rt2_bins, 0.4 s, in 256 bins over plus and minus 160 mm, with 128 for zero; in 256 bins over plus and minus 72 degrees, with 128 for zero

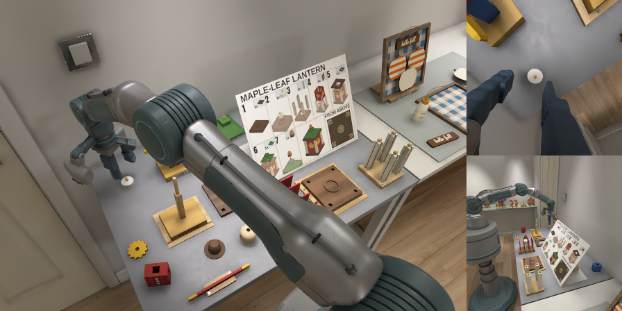R 766 119 79, 0 0 -100, -50 87 0, 54. Base. Camera 39 240 852, 54 -41 -73, -61 -79 -1

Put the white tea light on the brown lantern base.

0 128 128 102 128 128 128 102 128 128 128
